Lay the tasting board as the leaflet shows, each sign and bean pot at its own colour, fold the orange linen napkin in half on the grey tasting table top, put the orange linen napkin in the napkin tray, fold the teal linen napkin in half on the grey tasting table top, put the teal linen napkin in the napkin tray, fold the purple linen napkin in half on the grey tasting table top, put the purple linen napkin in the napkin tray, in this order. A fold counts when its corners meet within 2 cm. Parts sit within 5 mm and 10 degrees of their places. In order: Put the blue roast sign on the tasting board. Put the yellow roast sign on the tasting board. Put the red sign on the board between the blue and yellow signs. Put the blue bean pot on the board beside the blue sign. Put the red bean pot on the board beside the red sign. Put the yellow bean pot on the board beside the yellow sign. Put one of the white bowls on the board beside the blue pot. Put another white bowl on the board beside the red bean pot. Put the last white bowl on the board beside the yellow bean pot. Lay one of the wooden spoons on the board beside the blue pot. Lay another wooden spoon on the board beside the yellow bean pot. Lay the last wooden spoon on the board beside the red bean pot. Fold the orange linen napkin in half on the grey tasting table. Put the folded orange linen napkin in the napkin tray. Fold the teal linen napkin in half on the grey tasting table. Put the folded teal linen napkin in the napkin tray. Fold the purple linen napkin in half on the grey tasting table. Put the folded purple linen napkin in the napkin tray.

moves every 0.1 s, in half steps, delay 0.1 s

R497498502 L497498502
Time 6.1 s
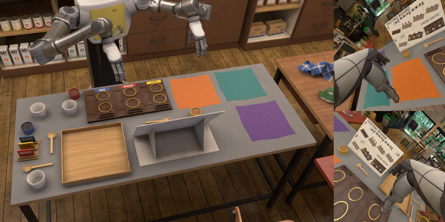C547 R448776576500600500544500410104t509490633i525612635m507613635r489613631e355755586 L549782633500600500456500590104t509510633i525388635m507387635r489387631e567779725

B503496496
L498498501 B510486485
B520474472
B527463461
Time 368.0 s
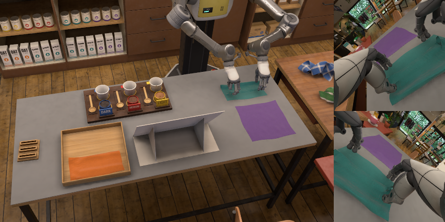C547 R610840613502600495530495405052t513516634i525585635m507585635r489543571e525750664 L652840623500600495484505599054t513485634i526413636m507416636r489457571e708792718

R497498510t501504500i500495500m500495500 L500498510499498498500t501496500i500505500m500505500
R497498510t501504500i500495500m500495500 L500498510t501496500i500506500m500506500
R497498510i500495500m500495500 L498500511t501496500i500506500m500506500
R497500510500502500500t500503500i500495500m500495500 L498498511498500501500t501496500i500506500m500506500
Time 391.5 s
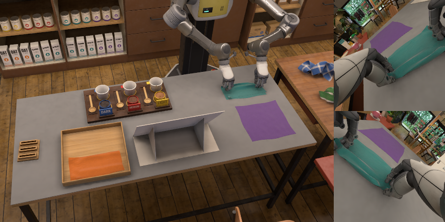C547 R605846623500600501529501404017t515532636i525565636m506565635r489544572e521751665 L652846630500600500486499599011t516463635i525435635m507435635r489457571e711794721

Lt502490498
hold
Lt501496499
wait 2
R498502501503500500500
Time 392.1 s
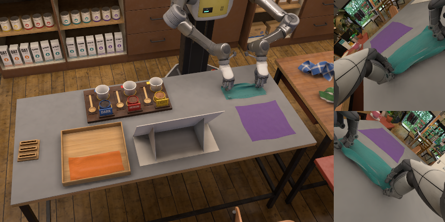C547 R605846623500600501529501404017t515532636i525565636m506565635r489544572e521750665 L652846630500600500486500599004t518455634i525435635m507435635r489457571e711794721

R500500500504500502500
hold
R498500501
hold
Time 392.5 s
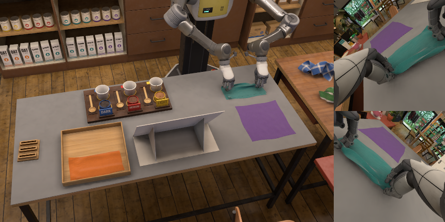C547 R605846623499600502529503404015t516534635i525565635m506565635r489544572e521750665 L652846630500600500486500599004t518455634i525435635m507435635r489457571e711794721

hold
hold
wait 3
Rt501508499
hold
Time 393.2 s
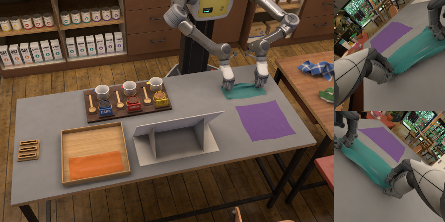C547 R605846623499600502529503404015t516534635i525565635m506565635r489544572e521750665 L652846630500600500486500599004t518455634i525435635m507435635r489457571e711794721

hold
hold
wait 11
R499500498i500499500m501499500 L500500500t500500501i501500500
R500500497t501504500i500496500m501496500 L500500497t500498500i501503500m500504500
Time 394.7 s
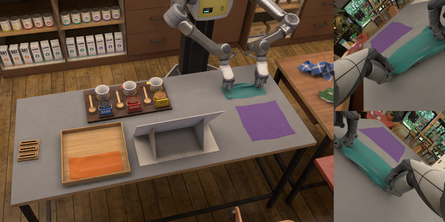C547 R604846623499600502529503404008t517540635i525565636m506565635r489544572e521750665 L652846630500600500486500599004t518455634i525435635m507435635r489457571e711794721

R502500496t501505500i500495500m501495500 Lt501496500i501504500m500505500
R502500496t501506500i500495500m500495500 L502500499t501494500i500504500m500505500
Rt501503499i500494500m500495500 Lt500499500i500505500m500505500
R499502498i500494500m500495500 Lt500499499i500506500m500506500
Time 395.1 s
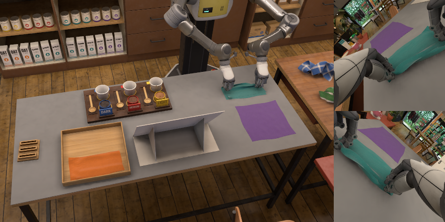C547 R605845622499600503529503404002t517541636i525560636m507560635r489544572e522750665 L652846630500600500486500599002t517456636i526437636m507438636r489457571e711794720

Ri500493499m500494500 Li500507499m500507499
Ri500493498m500494500 Li500508499m500501499
Rt501505499i499496499m500499499 Lt501490497i499503498m499503498
Rt501510497i498496498m499498497r500500498 Lt502485496i498505498m499505498r500500497
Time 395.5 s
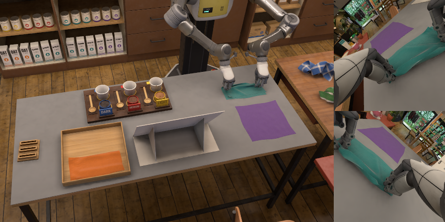C547 R605845622499600502529503404000t517541635i526554636m507554636r489544572e522750665 L653846629500600500486500599002t517460636i527442637m507440636r489457571e710794720

Rt502514496i498494498m499496497r500500497 Lt502482495i498506497m499507497
Rt501513496r500500497 Lt502484495r500500497
Rt501511496r500500497 Lt502485495r500500497
Rt501510496r500500497 Lt502485495r500500497
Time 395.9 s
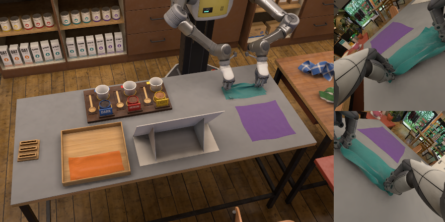C547 R605846622499600503529503404000t518545634i526553635m507553635r489544568e522750665 L652846629500600500486500599000t517457636i527440636m507440636r489456568e711794720

Rt501511496r500500497 Lt502485495r500500497
Rt501511496r500500497 Lt502485495r500499497
Rt501512496i498494498m500496498r500501497 Lt502483494r500499497
R500498500t501513496r500501497 L498500501t502482494i497509497m499508496r500499497
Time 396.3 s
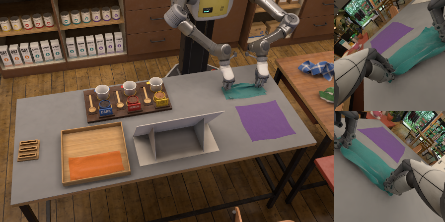C547 R605846622499600503529503404000t518545634i526553635m507553635r489544564e522750665 L652846629500600500486500599000t517457636i527440636m507440636r489456564e711794720

R499494498t501513496m499495498r500501497 L500496500t502482494
R499490498t501513496r500501498 L500492500t502482494r500499498
R500488500t501513495i498492497 L500488500t502483494
R500484500t501513495m500497498r500501499e508488501 L500484500t502483494r500498499
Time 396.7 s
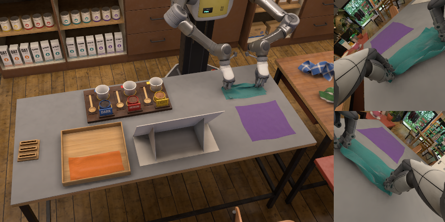C547 R605845621499600503529503404000t518546634i526554636m506551634r489545561e522749665 L652845629500600500486500599000t517456635i526440637m506441636r489455561e710793720

R500484500t501513495i497492497r500501499 L500484500t502483494
Rt501512495m500496498 Lt502483494
R501496502t501512495 Lt502483494
Rt501512496 L500498503t502483494
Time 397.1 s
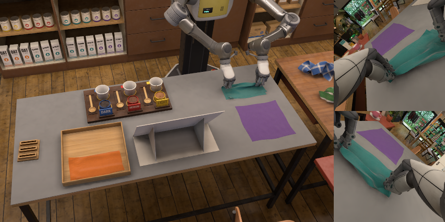C547 R605842621499600502529503404000t518546634i526554636m506551634r489546560e522747665 L653843629500600500486500599000t517456635i526440637m506441636r489453560e711792720

Rt501513496 Lt502483494
Rt501513495 Lt502483494
Rt501513495 Lt502483494
Rt501513495 Lt502483494
Rt501513495 Lt502483494
Rt501513495 Lt502483494
Rt501513495 Lt502483494
Rt501513495 Lt502483494
Rt501513495 Lt502483494
Rt501513495 Lt502483494
Rt501513495 Lt502483494
Rt501513495 Lt502483494
Rt501513495 Lt502483494
Rt501513495 Lt502483494
Rt501513495 Lt502483494
Rt501513495 Lt502483494
Rt501513495 Lt502483494
Rt501513495 Lt502483494
Rt501513495 Lt502483494
Rt501513495 Lt502483494
Rt501513495 Lt502483494
Rt501513495 Lt502483494
Rt501513495 Lt502483494
Rt501513495 Lt502483494
Rt501513495 Lt502483494
Rt501513495 Lt502483494
Rt501513495 Lt502483494
Rt501513495 Lt502483494
Rt501513495 Lt502483494
Rt501513495 Lt502483494
Rt501513495 Lt502483494
Rt501513495 Lt502483494
Rt501513495 Lt502483494
Rt501513495 Lt502483494
Rt501513495 Lt502483494
Rt501513495 Lt502483494
Rt501513495 Lt502483494
Rt501513495 Lt502483494
Rt501513495 Lt502483494
Rt501513495 Lt502483494
Rt501513495 Lt502483494
Rt501513495 Lt502483494
Rt501513495 Lt502483494
Rt501513495 Lt502483494
Rt501513495 Lt502483494
Rt501513495 Lt502483494
Rt501513495 Lt502483494
Rt501513495 Lt502483494
Rt501513495 Lt502483494
Rt501513495 Lt502483494
Rt501513495 Lt502483494
Rt501513495 Lt502483494
Rt501513495 Lt502483494
Rt501513495 Lt502483494
Rt501513495 Lt502483494
Rt501513495 Lt502483494
Rt501513495 Lt502483494
Rt501513495 Lt502483494
Rt501513495 Lt502483494
Rt501513495 Lt502483494
Rt501513495 Lt502483494
Rt501513495 Lt502483494
Rt501513495 Lt502483494
Rt501513495 Lt502483494
Rt501513495 Lt502483494
Rt501513495 Lt502483494
Rt501513495 Lt502483494
Rt501513495 Lt502483494
Rt501513495 Lt502483494
Rt501513495 Lt502483494
Rt501513495 Lt502483494
Rt501513495 Lt502483494
Rt501513495 Lt502483494
Rt501513495 Lt502483494
Rt501513495 Lt502483494
Rt501513495 Lt502483494
Rt501513495 Lt502483494
Rt501513495 Lt502483494
Rt501513495 Lt502483494
Rt501513495 Lt502483494
Rt501513495 Lt502483494
Rt501513495 Lt502483494
Rt501513495 Lt502483494
Rt501513495 Lt502483494
Rt501513495 Lt502483494
Rt501513495 Lt502483494
Rt501513495 Lt502483494
Rt501513495 Lt502483494
Rt501513495 Lt502483494
Rt501513495 Lt502483494
Rt501513495 Lt502483494
Rt501513495 Lt502483494
Rt501513495 Lt502483494
Rt501513495 Lt502483494
Rt501513495 Lt502483494
Rt501513495 Lt502483494
Rt501513495 Lt502483494
Rt501513495 Lt502483494
Rt501513495 Lt502483494
Rt501513495 Lt502483494
Rt501513495 Lt502483494
Rt501513495 Lt502483494
Rt501513495 Lt502483494
Rt501513495 Lt502483494
Rt501513495 Lt502483494
Rt501513495 Lt502483494
Rt501513495 Lt502483494
Rt501513495 Lt502483494
Rt501513495 Lt502483494
Rt501513495 Lt502483494
Rt501513495 Lt502483494
Rt501513495 Lt502483494
Rt501513495 Lt502483494
Rt501513495 Lt502483494
Rt501513495 Lt502483494
Rt501513495 Lt502483494
Rt501513495 Lt502483494
Rt501513495 Lt502483494
Rt501513495 Lt502483494
Rt501513495 Lt502483494
Rt501513495 Lt502483494
Rt501513495 Lt502483494
Rt501513495 Lt502483494
Rt501513495 Lt502483494
Rt501513495 Lt502483494
Rt501513495 Lt502483494
Rt501513495 Lt502483494
Rt501513495 Lt502483494
Rt501513495 Lt502483494
Rt501513495 Lt502483494
Rt501513495 Lt502483494
Rt501513495 Lt502483494
Rt501513495 Lt502483494
Rt501513495 Lt502483494
Rt501513495 Lt502483494
Rt501513495 Lt502483494
Rt501513495 Lt502483494
Rt501513495 Lt502483494
Rt501513495 Lt502483494
Rt501513495 Lt502483494
Rt501513495 Lt502483494
Rt501513495 Lt502483494
Rt501513495 Lt502483494
Rt501513495 Lt502483494
Rt501513495 Lt502483494
Rt501513495 Lt502483494
Rt501513495 Lt502483494
Rt501513495 Lt502483494
Rt501513495 Lt502483494
Rt501513495 Lt502483494
Rt501513495 Lt502483494
Rt501513495 Lt502483494
Rt501513495 Lt502483494
Rt501511496i498493498m500498499r500500501 Lt502483494
R500494503t499500498i500503500m500507500r500499504 Lt502483494
R501492504t497486500i500515501m501518502r500497507 Lt502483494
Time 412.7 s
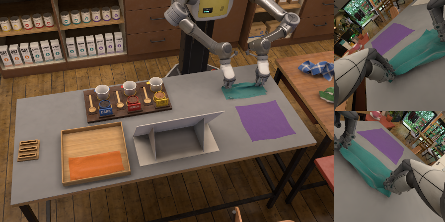C547 R605842621499600502529503404000t518546634i527554636m506551634r489547560e522747665 L653843629500600500486500599000t517456635i526440637m506441636r489453560e711792720

R501492504t497479501i500520501m501521502r500499506 Lt502483494
R502494506t497482501i500518499m500518501r500499506 Lt502483494
R502496506i499511499r500499505 Lt502483494
R502498506502502499500 Lt502483494
